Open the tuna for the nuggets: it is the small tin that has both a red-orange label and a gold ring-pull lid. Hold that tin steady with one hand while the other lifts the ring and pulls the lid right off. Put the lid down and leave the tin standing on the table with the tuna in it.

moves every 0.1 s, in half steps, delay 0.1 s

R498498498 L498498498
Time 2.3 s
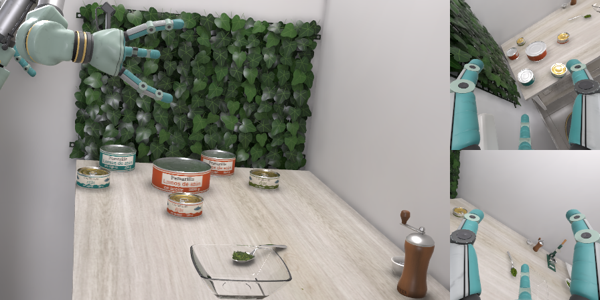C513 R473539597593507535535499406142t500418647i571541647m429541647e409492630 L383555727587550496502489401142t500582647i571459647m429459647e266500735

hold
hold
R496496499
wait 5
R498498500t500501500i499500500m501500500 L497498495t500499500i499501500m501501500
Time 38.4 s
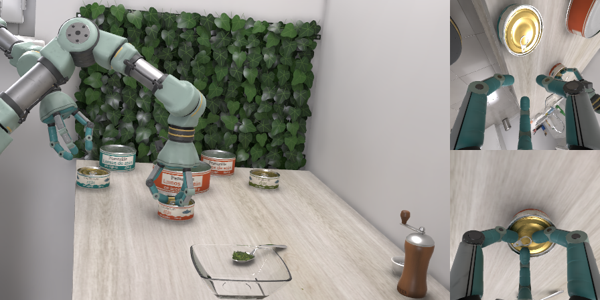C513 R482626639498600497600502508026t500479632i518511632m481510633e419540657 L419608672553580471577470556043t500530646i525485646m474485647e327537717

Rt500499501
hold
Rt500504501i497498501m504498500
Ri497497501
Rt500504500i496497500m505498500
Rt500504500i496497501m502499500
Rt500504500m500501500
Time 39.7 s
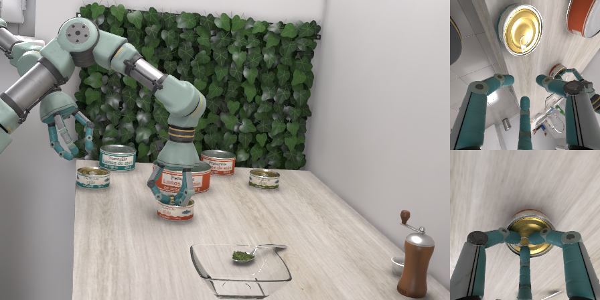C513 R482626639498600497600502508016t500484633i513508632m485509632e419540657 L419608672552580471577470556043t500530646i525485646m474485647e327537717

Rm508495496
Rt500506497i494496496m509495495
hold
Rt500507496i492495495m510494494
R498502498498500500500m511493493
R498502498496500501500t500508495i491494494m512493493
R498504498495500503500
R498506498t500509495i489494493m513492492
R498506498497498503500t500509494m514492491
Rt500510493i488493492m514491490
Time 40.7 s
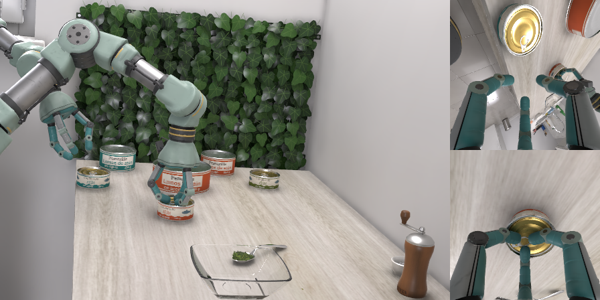C513 R482626639497600495600503508016t500484633i513507632m485509633e420541658 L419607672553580471577470556043t500530646i525485646m474485647e327537717

hold
Rt500511493i487492491m516490489
R498506498
Rt500512492i486492490m517490488
R498510498495500503500t500513491i485491489m518489486
R500512498489500505500
R500516500485500507500i484491488m519489485 L498498500
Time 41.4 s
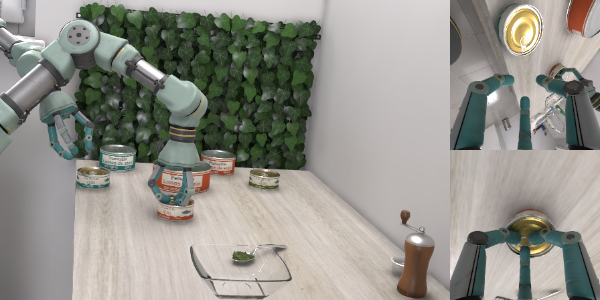C513 R482626639496600493600504508016t500484633i513507631m485509633e420542658 L418607672553580471577470556043t500530646i525485646m474485647e327537717

R500518500483500508500t500514490m520488484
Rt500515490i483490487
hold
Rt500516489i482490487m521488483
Ri481489486m522488482
Rt500517488i481489485m522487481
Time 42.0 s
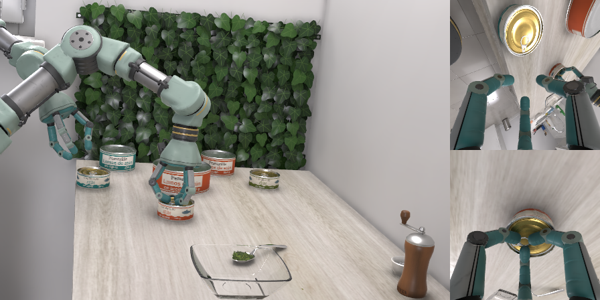C513 R482626639494599486599507508016t500484633i513507630m485509633e421545662 L418607672553580471577470556043t500530646i525485646m474485647e327537717

hold
Rt500518487i480488484m523487480
R500520498495500505500i479488483m524487479
R500520498489500507500
R500522498484500510500t500519486i478488482m525486478
R497522497482500510500t500520485i478487481m525486476
R497524497480500511500
R497526495478500511500t500520484i477487480m526485475
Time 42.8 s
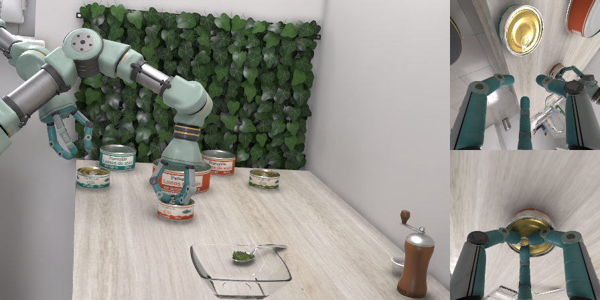C513 R482625639492598482599510507016t500484633i513507630m485508633e422548664 L418607672553580471577470556043t500530646i525485646m474485647e327537717

R496526493478500513500
R496530491478502513500e519540522
R495532489480502513500
hold
hold
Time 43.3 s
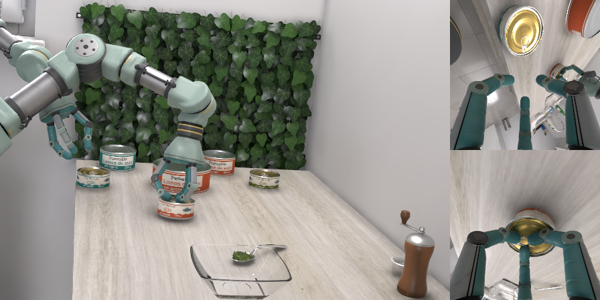C513 R483624640488596473599514506016t500484634i512506630m485508634e423550667 L418607672553580471577470556043t500530646i525485646m474485647e327537717

hold
hold
R495536487
hold
hold
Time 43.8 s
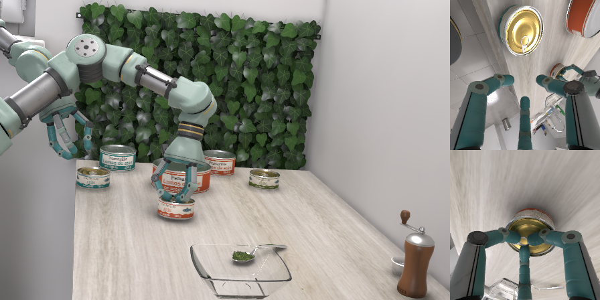C513 R483625640488596473599514506015t500483634i512506629m485508634e423551666 L418607672553580471577470556043t500530646i525485646m474485647e327537717

R495538487
hold
R495540487
hold
hold
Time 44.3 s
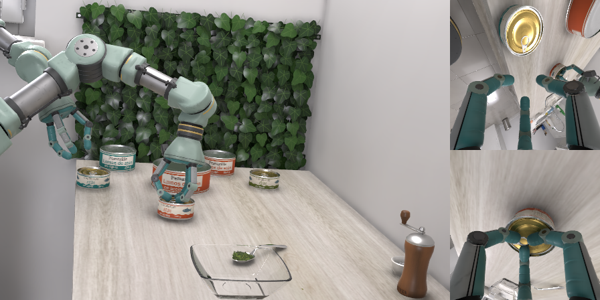C513 R483625640488596473599514506015t500483634i512506629m485507634e423551666 L418607672553580471577470556043t500530646i525485646m474485647e327537717

hold
hold
R495540489
hold
hold
hold
R495542489
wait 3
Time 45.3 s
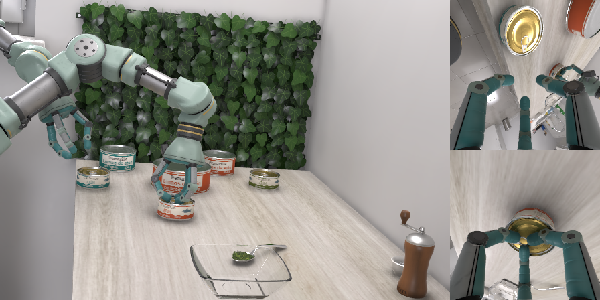C513 R483625639488596474599514506015t500483634i512505629m485507634e423551666 L418607672553580471577470556043t500530646i525485646m474485647e327537717

R495544489
hold
hold
Rt500521482i480490485m527487473
hold
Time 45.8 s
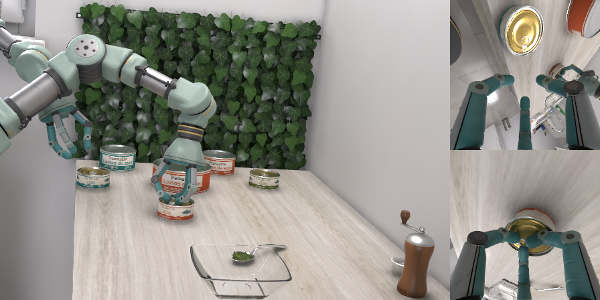C513 R483625639488596474599514506013t500483634i509504625m483506634e424551666 L418607672553580471577470556043t500530646i525485646m474485647e327537717

hold
Rt500519486i485491489
hold
R495538485
R495532487492500508500
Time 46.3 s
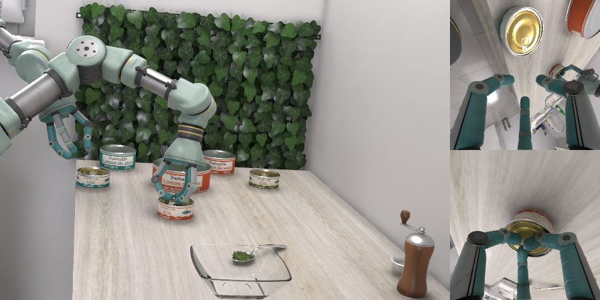C513 R483625640488595472599514506011t500485631i505503625m480506635e423552668 L418607672553580471577470556043t500530646i525485646m474485647e327537717

R495526489495500507500
R496518491497500505500
R496512493499500504500
R497504495498500502500
R497498497500500502500
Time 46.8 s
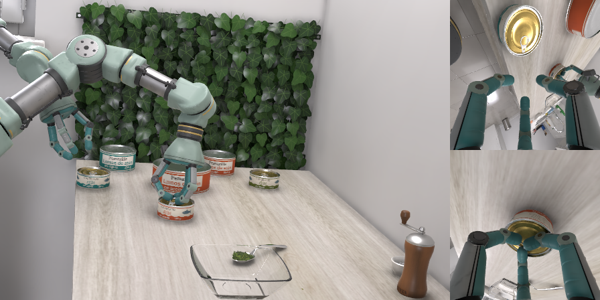C513 R483625640488596473599514506012t500486632i505503625m480506635e422551667 L418607672553580471577470556043t500530646i525485646m474485647e327537717

R497496497
R496498499i486491486
hold
hold
R496496499506500499500t500510493i491495493m520491487
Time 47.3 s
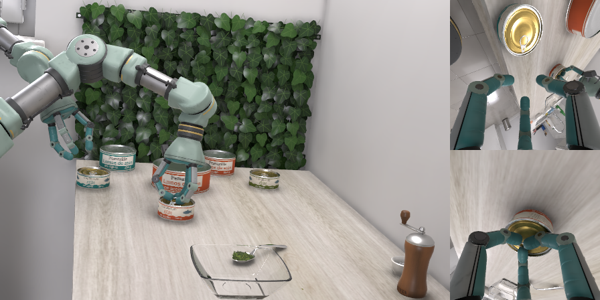C513 R483625640488596473599514506011t500486632i505503627m480507635e422550667 L419607672552580471577470556043t500530646i525485646m474485647e327537717

R496494499513500495500t500501499i499499499m503499499
R496492499519500492500t500498500i501500500m499500500e494472473
R496490499520500489500t500497500i502501500m498501500
R496490499521500491500t500497499i503502500m498502500
R498488498521500491500t500493500i509505502m496504499
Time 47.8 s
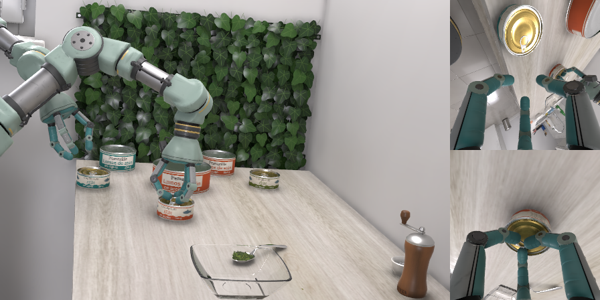C513 R483624640493599484599508508016t500483633i506504627m478508635e420546664 L419608672552580471577470556043t500530646i525485646m474485647e327537717

R498488500519500492500t500485500i518510504m491509500
R498488500517500492500t500484505i524513513m486512509
R498484498513500493500t500479513i523513516m484512511
R496480499513500493500t500473513i523513513m481513509
R498478498515500493500t500474508i524514507m479513504
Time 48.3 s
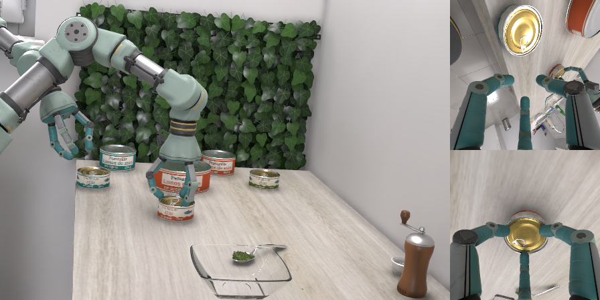C513 R483622640499600497600501508064t500460642i532519642m462521644e418540658 L419607672552580471577470556043t500530646i525485646m474485647e327537717

R500478498517500492500i519511503m482511502
R500480498519500494500t500492500i511506501m493504500e497476458
R500480498519500492500e496478456
R498486498515500495500m502499500e499486469
R498490498e501496487
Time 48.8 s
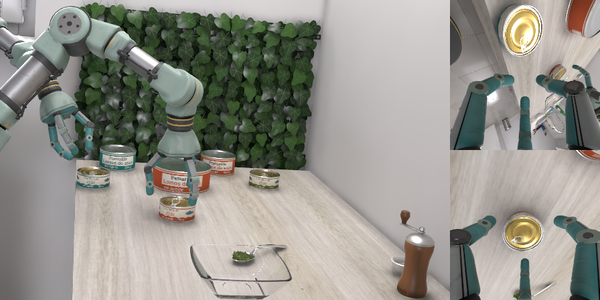C513 R483618641505599511600494508108t500438647i554531647m445531647e416534650 L419608672552580471577470556043t500530646i525485646m474485647e327537717

hold
hold
hold
R499508496500494500500
R501520494500488500500
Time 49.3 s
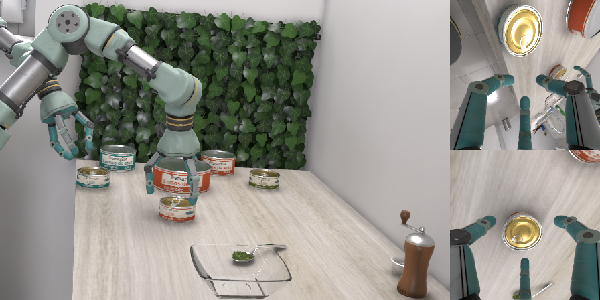C513 R484617641505599513599494508108t500438647i554531647m446531647e416533648 L419608672552580471577470556043t500530646i525485646m474485647e327537717

R501538494500486500500
R501546496500488500500
R500542498
R498530498
R496514499
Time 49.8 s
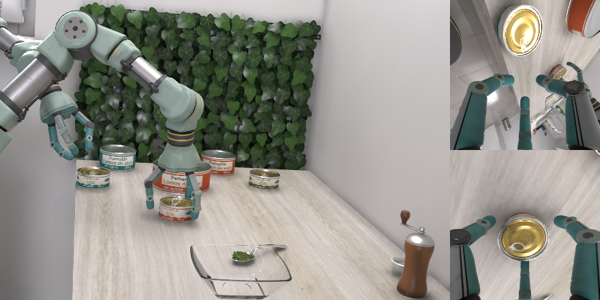C513 R484626640504599513598494516108t500438647i554531647m446531647e420536647 L419608672552580471577470556043t500530646i525485646m474485647e327537717

R496504499e505504497
hold
Rt500504500i497498500m503498500
Rt500505500i496498500m504498500
Rm504498500
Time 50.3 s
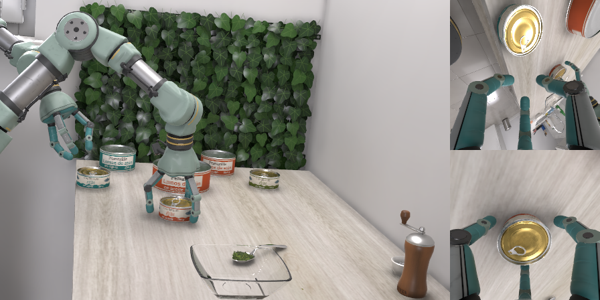C513 R484628640504599513599494516105t500440647i552530647m447530647e421536646 L419608672552580471577470556043t500530646i525485646m474485647e327537717

Ri496498500m504498500
Rt500502500i496498500m504498500
Ri496498500m504498500
Rt500503500i496498500m504498500
Rt500503500i496498500m504497500
Rt500503500i496498500m504497500
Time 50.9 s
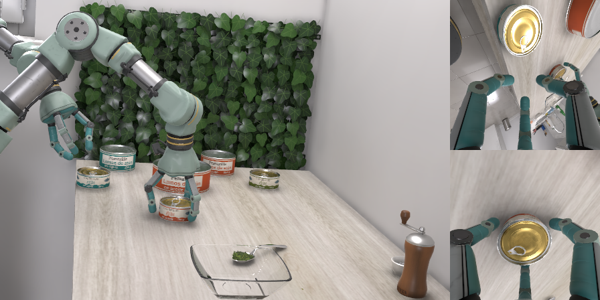C513 R484628640504599513598494516091t500445647i546527647m454527647e421536646 L419608672552580471577470556043t500530646i525485646m474485647e327537717

Rt500503500i496497500m504497500
Rt500504500i496497500m504498500
Rt500505500i496497500m504498500
Rt500505500i496498499m504498500
Rt500505500i500501500m500501500
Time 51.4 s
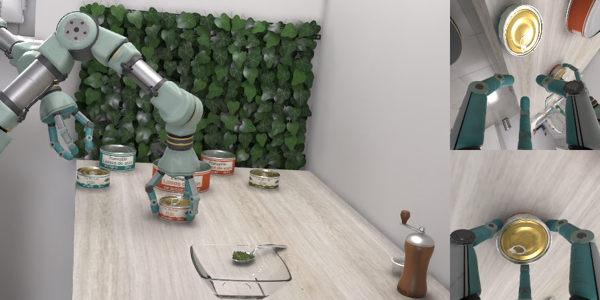C513 R484628640504599513598494516080t500451647i541523647m458524647e421536646 L419608672552580471577470556043t500530646i525485646m474485647e327537717

Ri495497499m505497499
Rt500510499i486492498m514492498
Rt500516497i477486494m523486494
Rt500517497i477487494m523487494
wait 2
R490484502500496498500 L496490499
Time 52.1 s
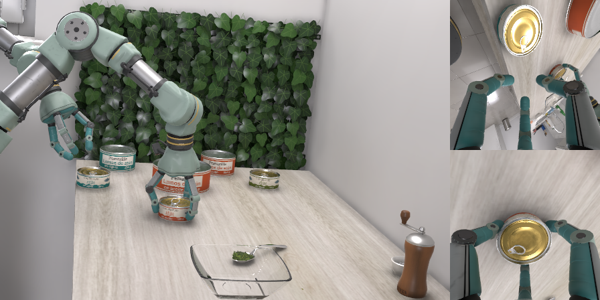C513 R484628640504599513598494516077t500453647i539523646m460523646e421536646 L419608672552580471577470556043t500530646i525485646m474485647e327537717

R483474506500490498500 L496482499
R472470511500478500500 L496472499
R466476514500466500500 L496466501
R461482517500460500500 L498462500
R459484519500458500500 L498462498
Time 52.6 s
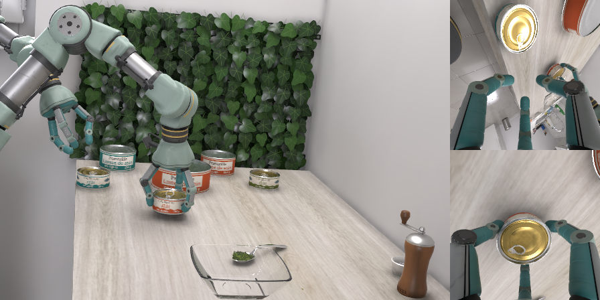C513 R480624642503599514595493531077t500453647i539523646m460523646e417533646 L418603672552580471577470556043t500530646i525485646m474485647e326536717

R455488520500458500500e479486505 L498460498
R457488518500458500500e479492515 L496460499
R455492518500458500500e479496523 L496460501
R455492520500456502500e479498525 L496464499
R455494520500456502500e479498525 L498470498
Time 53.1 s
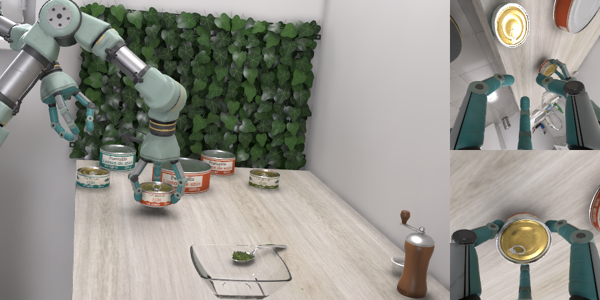C513 R470622646498599514579493560077t500453647i539523646m460523646e410529647 L418595672552580471577470556043t500530646i525485646m474485647e324535716

R455494520500458500500e478498528 L498478498
R455496520500458500500e476498528
R455494520500458500500e476500528
R455496520500458500500e474500530
R453496521500458500500e474502530
